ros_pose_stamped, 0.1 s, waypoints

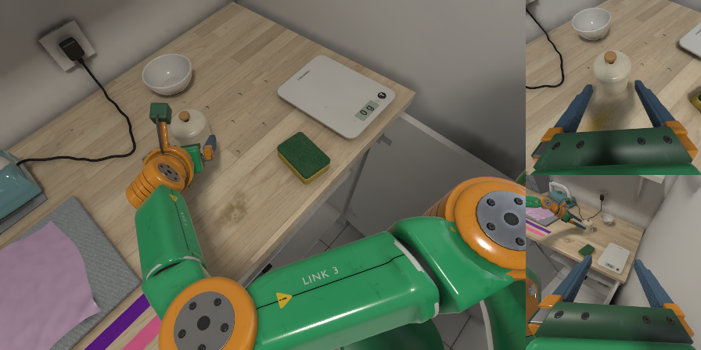R 318 -19 1268, 41 76 -50, 90 -41 11, 80. L 342 517 974, 76 10 -64, 13 -99 0, 80. Camera -5 335 1434, 50 7 -86, -1 -100 -9
right_pose: {position: {x: 0.3182, y: -0.0185, z: 1.2676}, orientation: {x: -0.712, y: -0.492, z: -0.446, w: 0.227}}
right_gripper: {position: 0.0800}
left_pose: {position: {x: 0.3419, y: 0.5172, z: 0.9743}, orientation: {x: -0.905, y: -0.057, z: -0.421, w: 0.029}}
left_gripper: {position: 0.0799}

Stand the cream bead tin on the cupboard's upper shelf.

right_pose: {position: {x: 0.3187, y: -0.0181, z: 1.2674}, orientation: {x: -0.712, y: -0.492, z: -0.446, w: 0.227}}
left_pose: {position: {x: 0.3418, y: 0.5173, z: 0.9742}, orientation: {x: -0.906, y: -0.057, z: -0.419, w: 0.030}}
